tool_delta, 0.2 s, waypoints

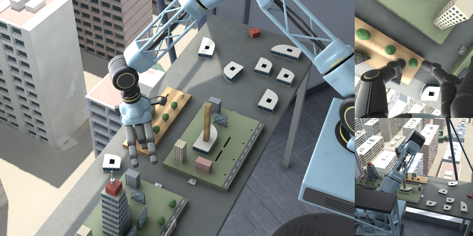R -105 1405 1261, 21 98 -5, 3 -6 -100, 37, tips 0 -31 176, 30 125 157, 0 29 178, -30 125 157. Base. Camera 1466, 0 72 69, 100 0 0

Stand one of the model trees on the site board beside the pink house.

R498499510500500500493t500505500i500501500m500495500r500500500 B500500500
